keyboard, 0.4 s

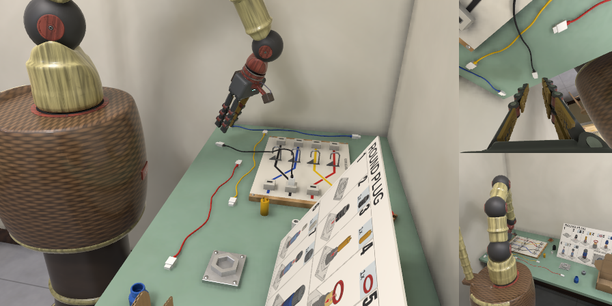R -6 443 1098, -38 88 28, -67 -5 -74, 32. Camera 531, 0 45 89, 100 0 0

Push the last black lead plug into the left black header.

> a4 f18 w7 i2 q8 l1
